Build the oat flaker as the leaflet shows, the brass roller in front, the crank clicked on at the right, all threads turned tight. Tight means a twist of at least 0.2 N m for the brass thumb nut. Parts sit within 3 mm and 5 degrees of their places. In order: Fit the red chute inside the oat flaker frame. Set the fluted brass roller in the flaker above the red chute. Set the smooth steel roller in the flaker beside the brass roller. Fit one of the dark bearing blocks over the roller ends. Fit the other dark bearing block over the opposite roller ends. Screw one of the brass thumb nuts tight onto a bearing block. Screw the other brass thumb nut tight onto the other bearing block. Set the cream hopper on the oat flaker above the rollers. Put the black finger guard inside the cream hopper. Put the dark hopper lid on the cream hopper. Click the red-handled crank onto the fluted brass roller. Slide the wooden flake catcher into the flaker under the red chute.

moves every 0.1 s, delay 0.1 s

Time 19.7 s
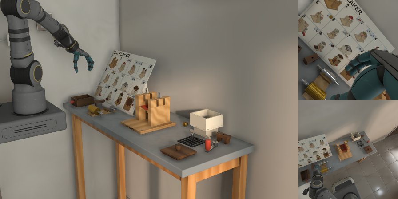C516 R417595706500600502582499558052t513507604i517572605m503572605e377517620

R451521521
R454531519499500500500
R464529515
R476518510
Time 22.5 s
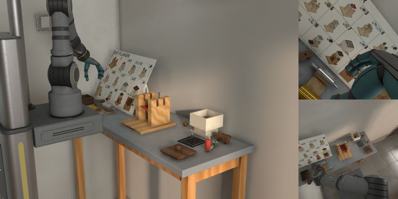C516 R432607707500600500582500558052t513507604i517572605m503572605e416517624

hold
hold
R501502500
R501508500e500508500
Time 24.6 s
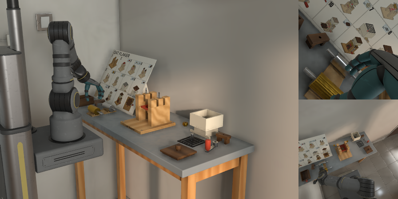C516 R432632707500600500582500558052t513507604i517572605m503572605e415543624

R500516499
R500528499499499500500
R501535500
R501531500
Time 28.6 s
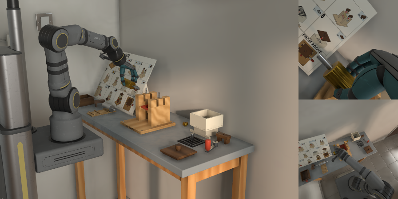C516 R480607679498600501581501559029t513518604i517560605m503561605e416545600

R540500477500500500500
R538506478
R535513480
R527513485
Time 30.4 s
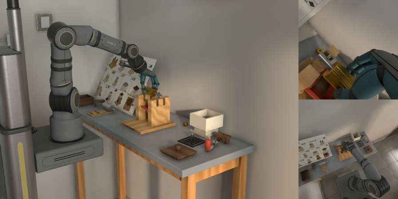C516 R500614668502600497581500559029t513518604i517560605m503561605e420543607

R501510500
R500513500
R500515500
R501516500
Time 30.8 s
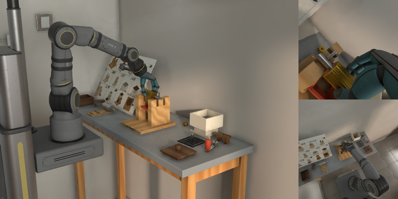C516 R500618668502600497581500559029t513518604i517560605m503561605e421543609

R501516500
R501514500t501526491m501491497
R500511499
R500508500
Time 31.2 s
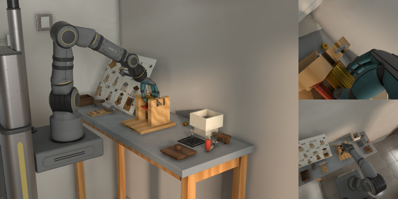C516 R501624668502600497581500559029t512518604i517560605m503561605e422543612

R500505500
hold
R501500499
hold
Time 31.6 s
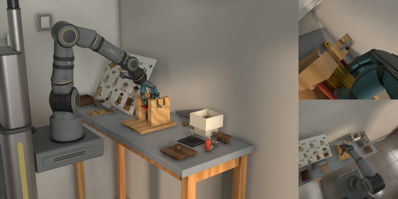C516 R500626668502600497581500559029t512518604i517560605m503561605e422543613

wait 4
R500500500
hold
hold
R500501500t501519495i500487497m500493498
Rt500507499i500495500m500498500
Rt500499500i500501500m500501500
Rt500499500i500501500m500501500
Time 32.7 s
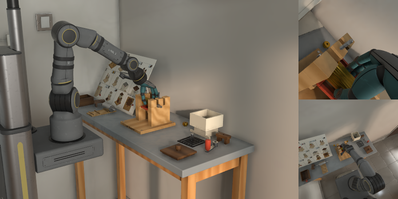C516 R500626668502600497581500559032t512517604i517562605m503562605e422543613

Rt500498500i500502500m500502500
R500500500t500498500i500502500m500502500
Rt500493500i500505500m500505500
Rt500494500i500505500
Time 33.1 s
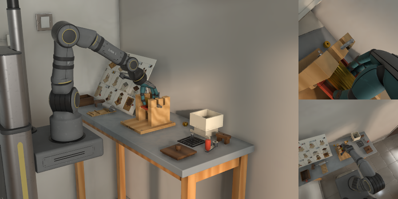C516 R500626668502600497581500559038t512514604i517565605m503565605e422543613

Rt500496500i500503500
Rt501499500
Ri501500500
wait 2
R501495500t500497500i500504500m500504500
R500489500
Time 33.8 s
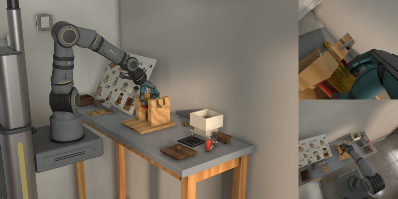C516 R500626668502600497581500559046t513510604i518568605m503569605e422543613

R500477500t500497500
R500467501
R501458500e495503479
R500455501e496503481
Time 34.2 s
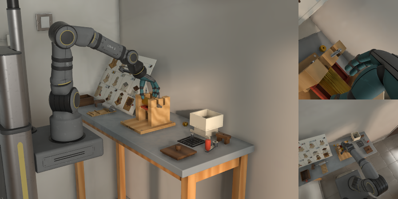C516 R500615668503600497581500559051t513507604i518571605m503572605e420543607

R497458503e496503485
R493464507e496501491
R485474515e496501495
R478484522
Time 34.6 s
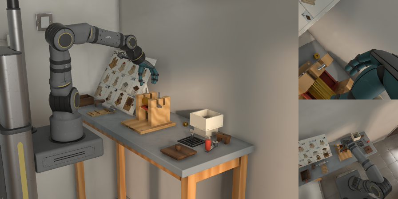C516 R497601671502600497581500559052t513507604i518571605m503572605e419544603

R472493528
R469497530501501501500
R467499532
R467500532
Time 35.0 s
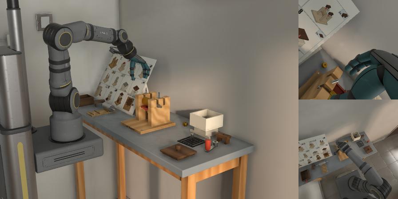C516 R486599682502600497581500558052t513507604i518571605m503572605e417544604

R466502533501500501500
R467505533
R466514533501500501500
R467523532501500501500
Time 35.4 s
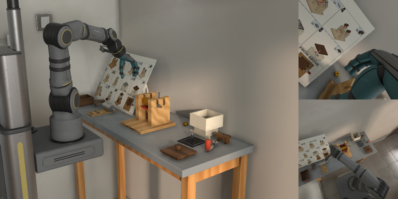C516 R473601694502600498581500558052t513507604i518571605m503572605e417543609

R467534532
R467542532501500501500
R466546532
R466547532501500501500
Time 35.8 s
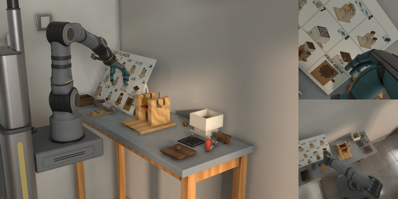C516 R461615706501600498582500558052t513507604i518571605m503572605e418542619

R468544531
R472540528502500501500
R479530521
R486520513
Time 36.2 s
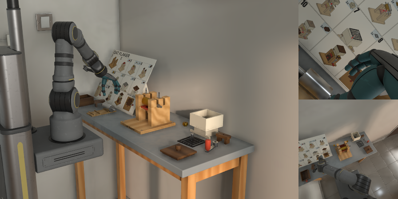C516 R450630716500600500582500558052t513507604i518571605m503572605e419544632

R493510506
hold
hold
hold
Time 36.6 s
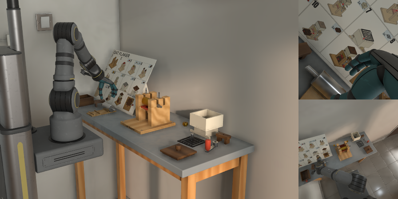C516 R448633718500600500582500558052t513507604i518571605m503572605e419545635

hold
hold
hold
R502499499
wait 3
R501506501
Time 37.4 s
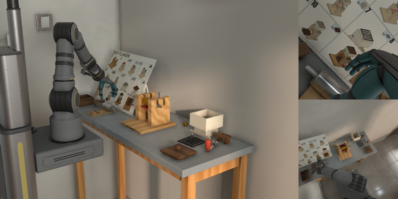C516 R448633718500600500582500558052t513507604i518571605m503572605e419545634

R502514502
R502524501
R501530500
R501527499
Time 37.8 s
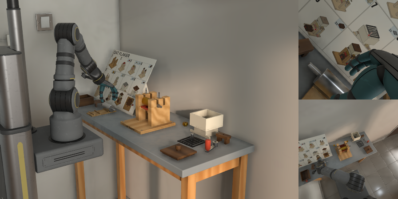C516 R449640718500600500582500558052t513507604i518571605m503572605e419546639

R500518500
R500508500
hold
hold
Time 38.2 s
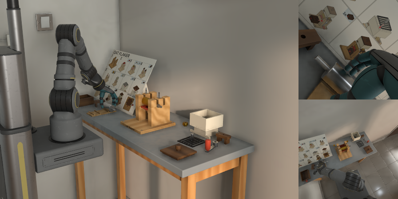C516 R448645719500600500581500558052t513507604i518571605m503572605e419547642

Rt500503500i500497500m500497500
Rt500509500i500492500m500491500
Rt500512500i500488500m500488500
Rt500512500i500488500m500488500
Rt500501500i500498500m500499500
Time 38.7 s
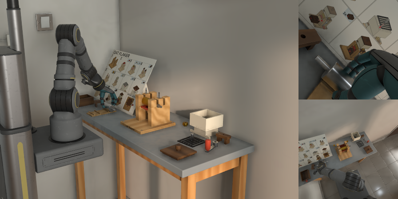C516 R448645719500600500582500558032t513517605i518561606m503561606e419547642

R501500499t501508498i500496499m501499499
Rt501519495i499490497m501496498
Rt502525492i499485495m501492497
Rt502523493m500492497
Rt502525492i500482495m500489497
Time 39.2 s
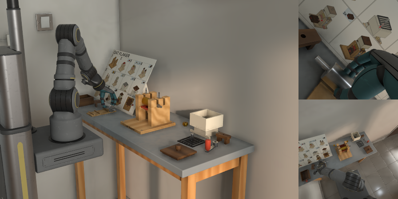C516 R448645718500600500581500558029t513519604i517560605m504561605e419547642

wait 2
Rm500491497
hold
R501499500
R501497500
R501492499
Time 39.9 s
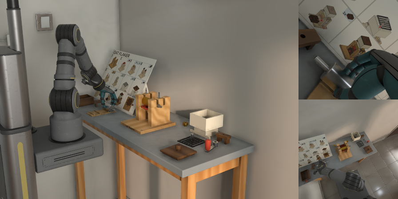C516 R448645718500600500582500558029t513518604i518559605m503560605e419547642

R505482497499500501500
R510472493499500502500
R518463488498500503500
R526458482497500505500
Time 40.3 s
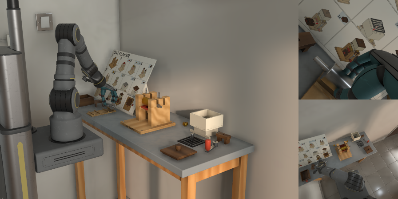C516 R451639717498600499582502558029t513518604i518559605m503560605e420545636

R533455477495500506500
R537454474494500507500
R538453473494500508500
R538453473495500508500
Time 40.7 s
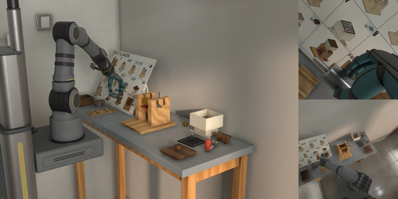C516 R462622708491599493581511557028t513518604i518559605m503560605e420543626

R539454473495500508500
R539455473494499507500
R539462473494499507500
R539471474494500507500
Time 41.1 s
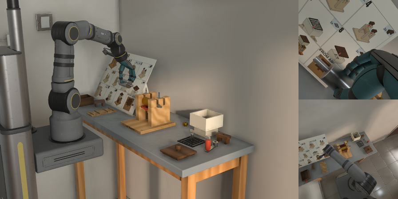C516 R476606699481597487579523556028t513518604i518559605m503560605e421543624

R539482474494500508500
R539491473494500508500t503526491i499484495
R539497473494500507500
R538499473495500507500
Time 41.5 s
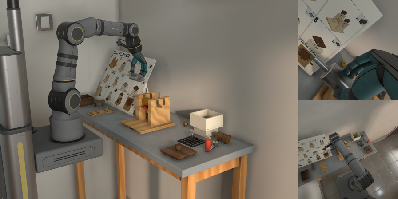C516 R489600689472594479576535554028t513519604i518559605m503560605e427544630

R538500473495500507500e522510521
R537501473495501507500e525512521
R533508477494500507500
R528516481494500507500
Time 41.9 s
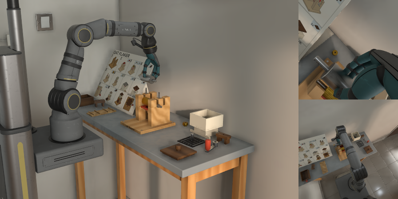C516 R503600679463589474573545551028t513519604i518560605m503560605e436549637

R519525487495500507500
R511528493495500506500
R505522497496500504500
R502513499498500503500
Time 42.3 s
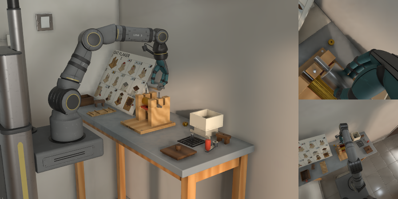C516 R509609674456584468568555548028t513519604i518560605m503560605e443553641

hold
hold
hold
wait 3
R499499500
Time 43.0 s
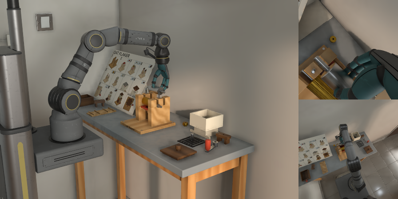C516 R509611674454582467567557548028t513519604i518560605m503560605e444554642

hold
hold
hold
R501500500499500501500
R501502500499500502500
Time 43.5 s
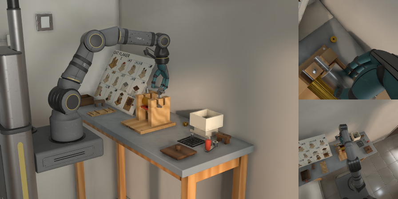C516 R509611674454582467567557548028t513519604i518560605m503560605e444554642

R501505500
R501506500
R501509499500500501500
R500511499
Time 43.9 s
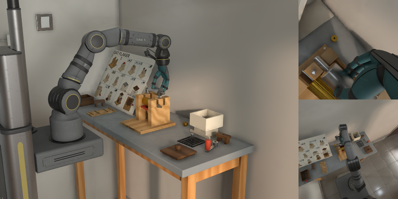C516 R509613674453581466566558547028t513519604i518560605m503560605e445555643

R500514499
R500515500
R500515500
R500515500
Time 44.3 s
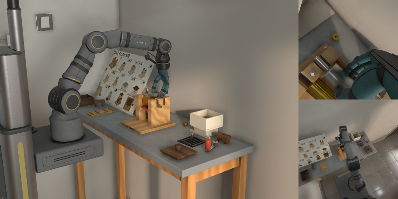C516 R509619674452581466566559547028t513519604i518560605m503560605e446555643

R500513500
R500511500
R500508499
R500505499
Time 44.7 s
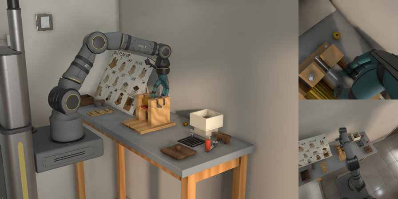C516 R509624674452581466566559547028t513519604i518560605m503560605e446556644

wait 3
R500500500t501513497i500491498m500495499
Rt500501500i500499500m500499500
Rt500499500i500501500m500501500
R500500499t500499500i500502500m500502500
Rt500499500i500502500m500502500
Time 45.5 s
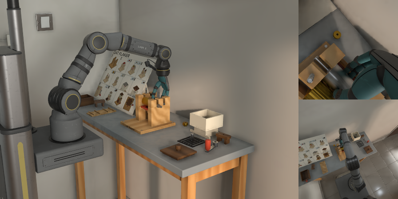C516 R509625674452581466566559547034t513516604i518562605m503563605e446556644

Rt500498500i500503500m500503500
Rt500494500i500505500m500505500
Rt500495500m500504500
Rt500497500i500502500m500502500
hold
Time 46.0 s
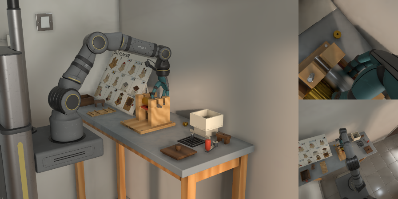C516 R509625674452581466566559547043t513511604i518567605m503567605e446556644

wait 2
R502496501t500495500i500505500m500505500
R505492503t500489500i500511500m500511500
R508482505t500485500i500515500m500515500
R510473507t500489500
R506464508500500499500
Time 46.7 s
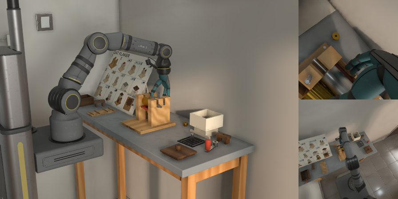C516 R511621676452581466566559547067t513499605i518580605m503579606e448557644

R499460509501501498500
R487459513502502497500
R478461517502503496500
R471470522503503495500
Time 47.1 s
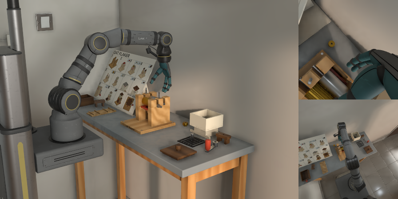C516 R509606680454583468568556547074t512496605i518582605m503583605e444555643

R467480525503503494500
R465489527504503493500
R465495528504503493500
R465498527504504493500
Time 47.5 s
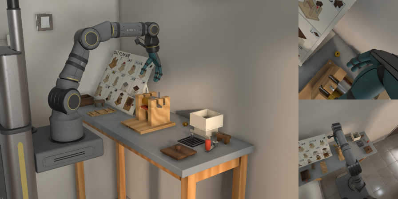C516 R497600689460588473574548546074t512496605i518582605m503583605e434549640

R465499527504504493500
R464499527504504493500
R464499527504503493500
R465499527504503493500
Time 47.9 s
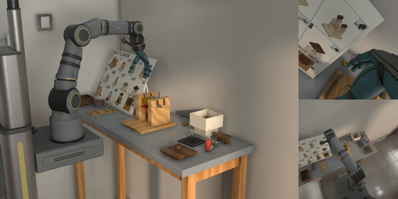C516 R484599700467592479581539545074t513496605i518582605m503583605e427546636

R465499527504503493500
R465500528503504493500
R465501527503504493500
R465506527504504493500
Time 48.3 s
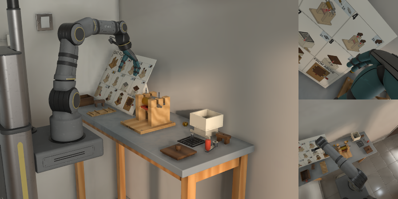C516 R471600710475596485586529542074t513496605i518582605m503583605e423545635

R465513527504503493500
R465523527504503493500
R464532527504503493500
R464539527504504493500
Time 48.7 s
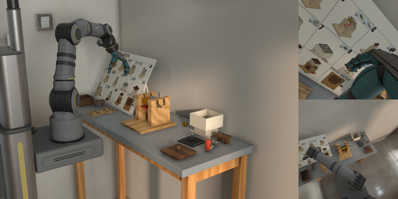C516 R458606720484598490590519539074t513496605i518582605m503583605e420546638

R464543527504504493500
R465545527504504493500e484511528
R466544527504503493500
R467541525504503494500
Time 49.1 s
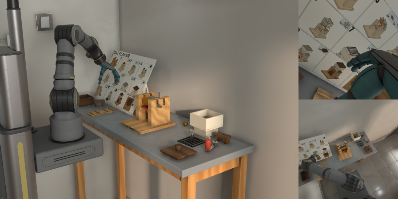C516 R445622731492600495593509535074t513496605i518582605m503583605e414550648

R471536522504503495500
R478528517503502496500
R486518511502501497500
R493509505
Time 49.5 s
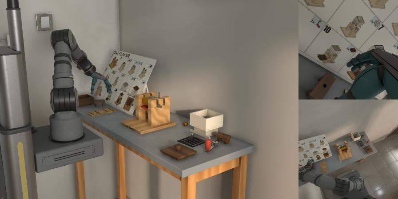C516 R435634739499600499595501533074t513496605i518582605m503583605e409555656

hold
hold
hold
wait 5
R503511500500501500500
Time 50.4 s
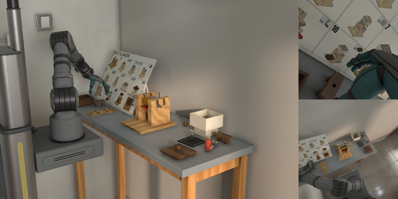C516 R434636740500600500595500533074t513496605i518582605m503583605e409556657

R503522500500502500500
R503525500500502500500
R502519499
R501511499
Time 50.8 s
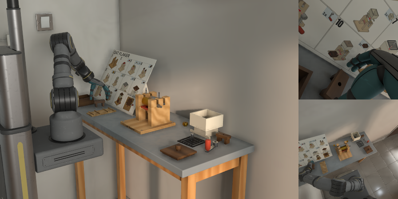C516 R435643740500600500595500531074t513496605i518582605m503583605e408559660

hold
hold
Rt500502500i500497500m500497500
Rt500508500i500491500m500492500
